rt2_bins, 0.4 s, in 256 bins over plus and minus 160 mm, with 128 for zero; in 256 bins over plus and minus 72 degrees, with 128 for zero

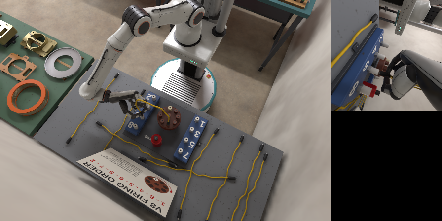R 626 18 121, 32 88 -35, -94 35 3, 0, tips 24 51 153, 27 82 156, 9 64 89, -14 61 79, -31 59 72. Base. Camera 890 309 1129, -32 -18 -93, -48 88 -1

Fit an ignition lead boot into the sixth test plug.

0 128 128 127 129 128 128 255 128 128 128 128 128 128 128 128 128 128 128 128 128 128 128 128 128 128
